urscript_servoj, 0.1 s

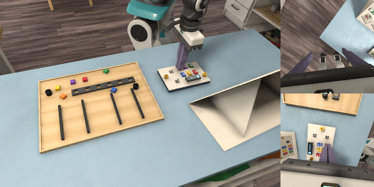R joints 108 -5 131 128 100 49 16, 252 -432 37, 0 0 -100, -68 73 0, 3. L joints 99 12 -87 88 99 -95 77, 441 -1 234, 0 0 -100, 0 -100 0, 128. Torso joints 390. Base. Camera 342 -1037 552, -25 60 -76, 91 41 3
servoj([1.8818, -0.0843, 2.2786, 2.2400, 1.7462, 0.8523, 0.2863]) # right
rq_move(249) # right
servoj([1.7256, 0.2089, -1.5166, 1.5389, 1.7200, -1.6609, 1.3420]) # left
rq_move(0) # left
set_torso([0.390])
set_base([0.000, 0.000, 0.0000])

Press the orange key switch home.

servoj([1.8854, -0.0856, 2.2752, 2.2413, 1.7408, 0.8538, 0.2889]) # right
rq_move(212) # right
set_base([0.000, 0.000, -0.0001])
